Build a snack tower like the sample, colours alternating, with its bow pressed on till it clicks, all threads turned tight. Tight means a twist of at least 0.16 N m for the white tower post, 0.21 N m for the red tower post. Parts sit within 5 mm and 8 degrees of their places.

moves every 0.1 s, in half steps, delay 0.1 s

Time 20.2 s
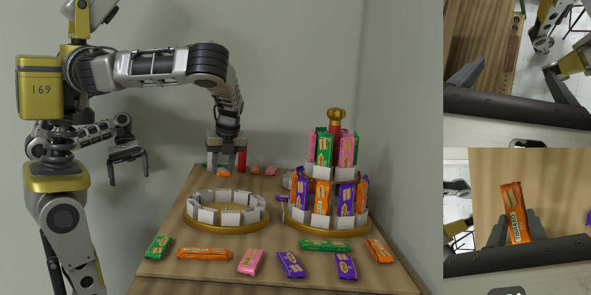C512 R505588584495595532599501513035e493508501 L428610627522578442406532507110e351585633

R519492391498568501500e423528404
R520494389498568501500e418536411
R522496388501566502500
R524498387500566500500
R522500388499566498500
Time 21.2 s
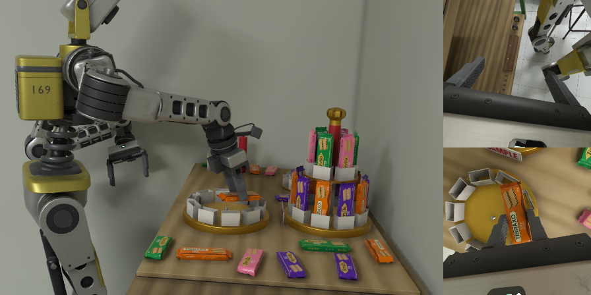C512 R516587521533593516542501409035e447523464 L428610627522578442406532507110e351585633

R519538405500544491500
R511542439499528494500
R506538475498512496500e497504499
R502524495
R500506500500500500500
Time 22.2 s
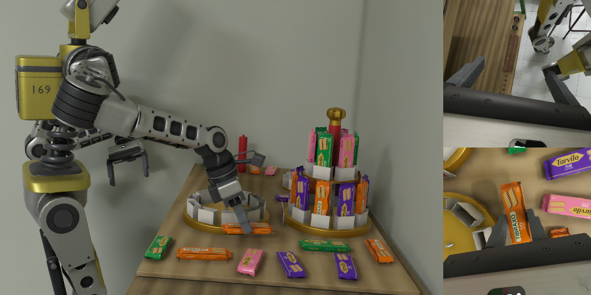C512 R520599501542591504509500400035e439525463 L428610627522578442406532507110e351585633

R500532500e524484504
R501518502e514492502
hold
hold
R500500500
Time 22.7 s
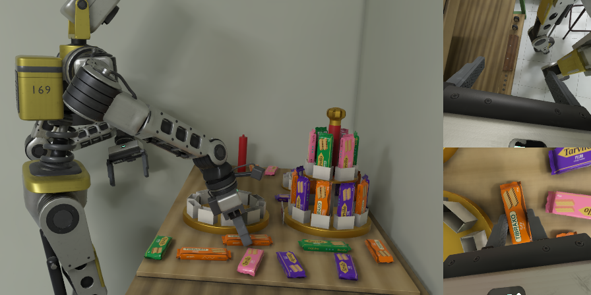C512 R520605501542591504510500400035e444521463 L428610627522578442406532507110e351585633

R500500500500500500511
hold
hold
hold
R500498500
R500484500
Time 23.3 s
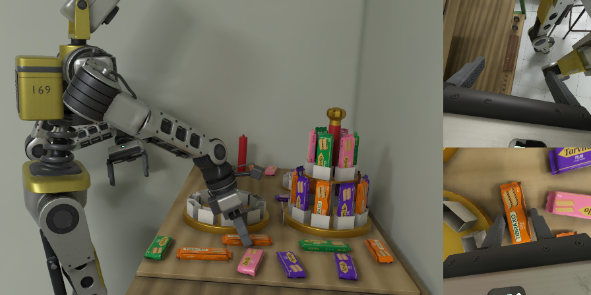C512 R520605501542591504510500400046e444521463 L428610627522578442406532507110e351585633

R499466503
R498442514498494501500
R498426529495486503500
R499426558486474504500
R496432584483462506500
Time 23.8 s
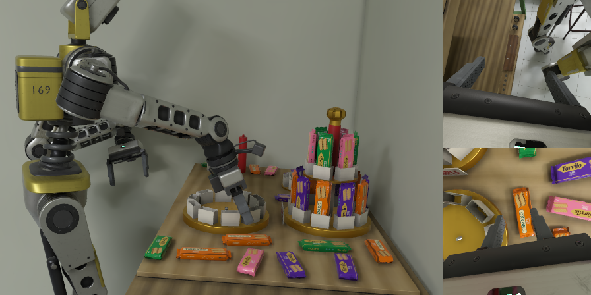C512 R520591506540591504517497401046e441521463 L428610627522578442406532507110e351585633

R496444599482456509500
R494456605480454509500
R494468609480452509500
R495480611482450509500
R495496611484448508500e601476567 Le500498500
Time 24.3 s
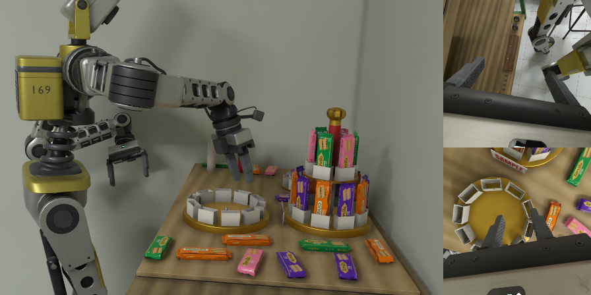C512 R518578534532595503557483420046e461518470 L428610627522578442406532507110e351585633

R495508611485448510500
R494520605486450509500
R492532595488456508500
R495526569492468506500
R498518543495480504500
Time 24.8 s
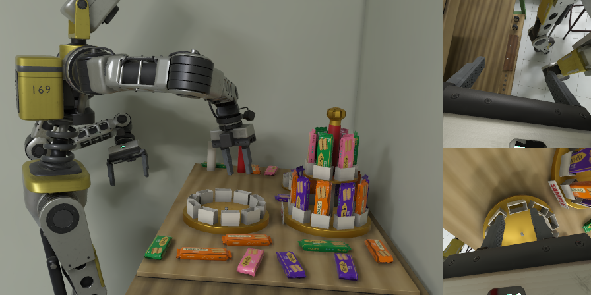C512 R517582562523597502588480456046e486513491 L428610627522578442406532507110e351585633

R499510521
R501504506502498499500
R500500500
hold
B500500501
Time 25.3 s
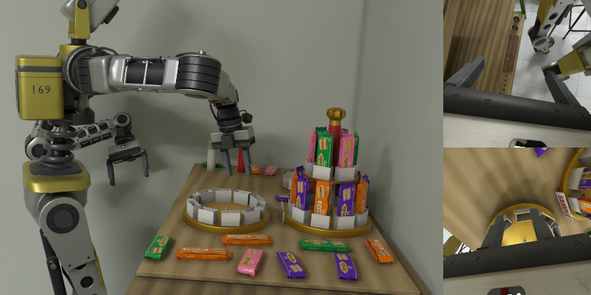C512 R517584566522598502590481462046e490513496 L428610627522578442406532507110e351585633

B500500510
B500500526
R501498502 B500500544
B500500556
R501500502 L498500501 B500500561
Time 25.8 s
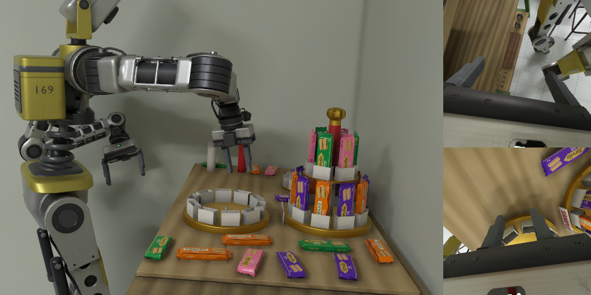C512 R518584578521598504594481471046e496513503 L424610630528578444405532498110e347585630

R501500502 B500500558
B500500549
B500500534
R499500498 B500500516
R500500496 L502500499
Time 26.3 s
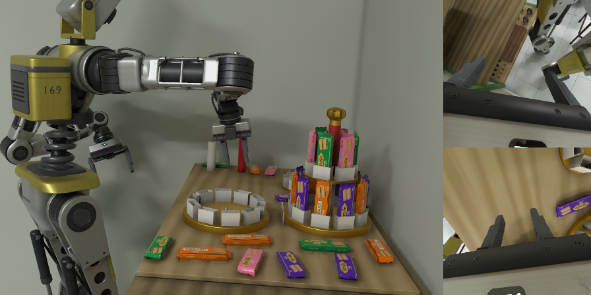C512 R516584601520598508597481488046e509513526 L414610635538578450407532481110e338585620

hold
hold
hold
R495498513498492501500
R490494531495484503500
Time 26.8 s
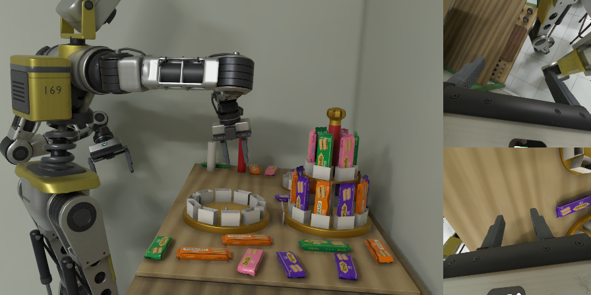C512 R516584600520598508597481488046e509513526 L414610635537578450407532481110e338585620

R484490559493470503500
R478486584491458504500
R471486598489452505500
R470484605487450506500
R468484606490450507500
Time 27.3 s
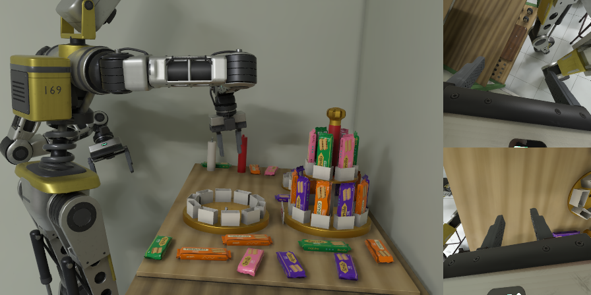C512 R510581621514599505596485524046e512512545 L414610635537578450407532481110e338585620

R466484607493450508500e483492608
R463484604493450508500
R462484602493450508500
R461486596494450507500
R463486586497452508500
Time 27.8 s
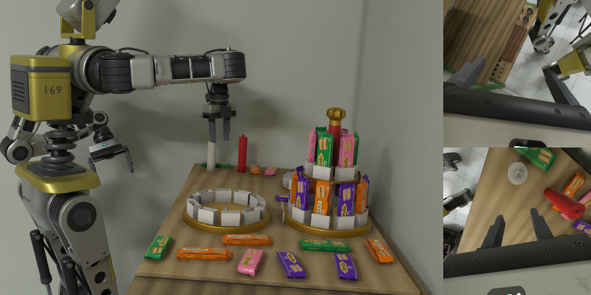C512 R501577650504600501574496567046e507511575 L414610635537578450407532481110e338585620

R472488562498462505500
R480492538499476503500
R492498517501490502500
R498500505
R502500499500500500500
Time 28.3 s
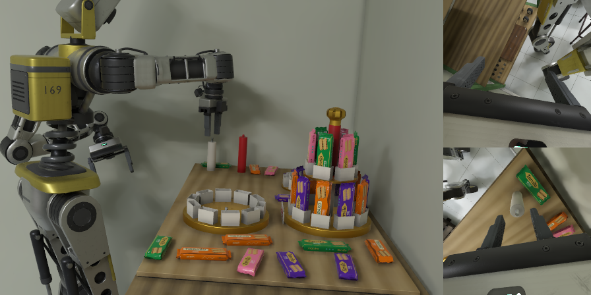C512 R495574662500600500556500583046e499512590 L414610635537578450407532481110e338585620

hold
hold
R500518500
R500536500
R500554500
R500562500
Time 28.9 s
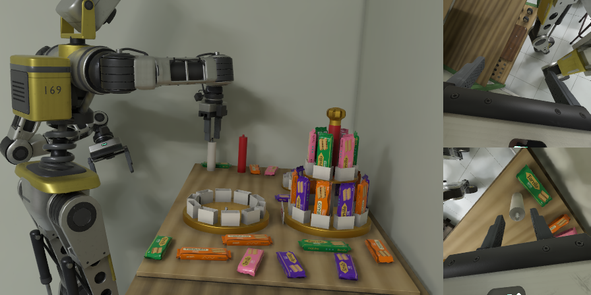C512 R495580662500600500556500583046e499514590 L414610635537578450407532481110e338585620

R500556500
R500542500
R500524500
hold
hold
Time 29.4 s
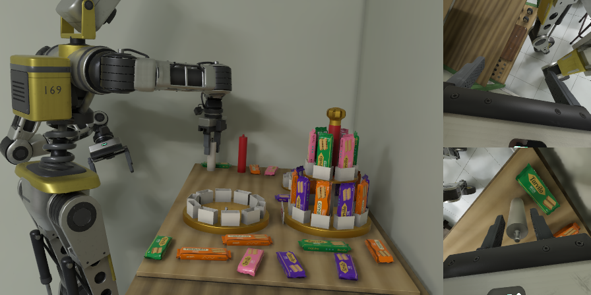C512 R495591662500600500556500583046e498521591 L414610635537578450407532481110e338585620

hold
R500498500500500500480
hold
R500500500
hold
R500492500
R500476500500500500496
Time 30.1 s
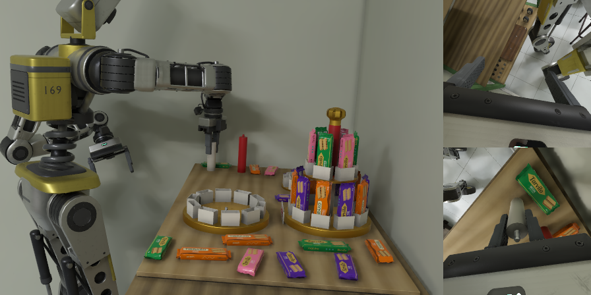C512 R495591662500600500556500583029e498521591 L414610635537578450407532481110e338585620

R502454490499496498500
R506440471499488498500
R512444441498480496500
R518466407496470497500
R519484387496464497500
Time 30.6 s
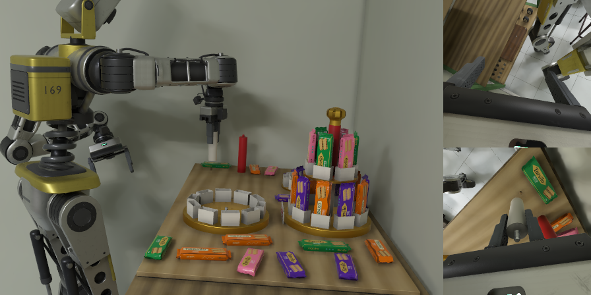C512 R496579655502600500548499588029e503514584 L414610635537578450407532481110e338585620

R518490379498464496500
R515490378498466496500e529484384
R515492378497466499500e519486381
R514494380498466501500e508492381
R513494379498468501500
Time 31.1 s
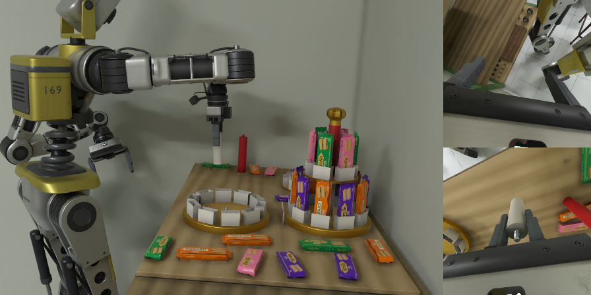C512 R501575623505600500517499599029e512509553 L414610635537578450407532481110e338585620

R511494378497468499500
R511496378497468499500
R511496378500468500500
R509496379499468503500
R509498379498468501500
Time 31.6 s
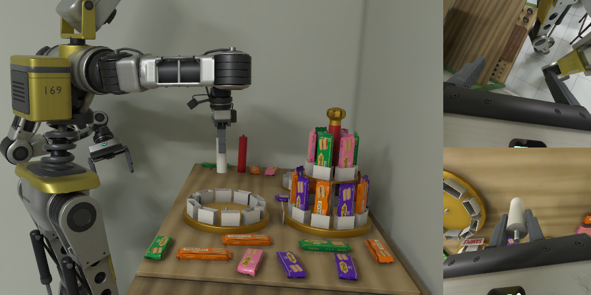C512 R504574590506600502487499599029e506511517 L414610635537578450407532481110e338585620

R511498378498468501500
R511500378496468502500
R511502378495468504500
R512510386495468504500e402532429
R512522395495468504500
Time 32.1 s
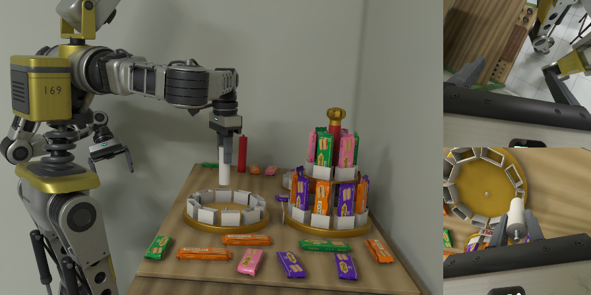C512 R506574556503600502457500590029e482519487 L414610635537578450407532481110e338585620

R510534422497476504500
R507538459497488504500
R503528488498496501500
R502514499
hold
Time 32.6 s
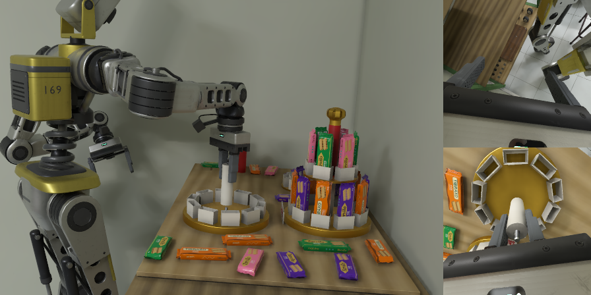C512 R508581539500600500442500582029e468522479 L414610635537578450407532481110e338585620

hold
hold
R500506500
R501512502500498500500
R501516502
R500516500
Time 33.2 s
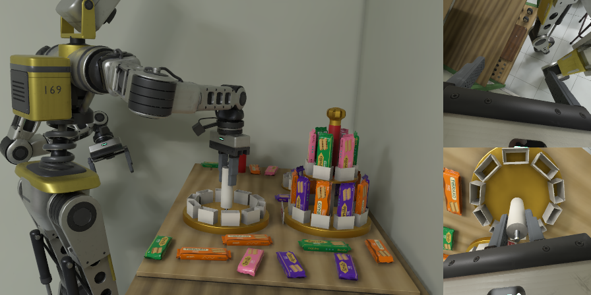C512 R508583540500600500442500581029e469522479 L414610635537578450407532481110e338585620

hold
hold
hold
R501502502500548500500
R501502502500594500500e500506500
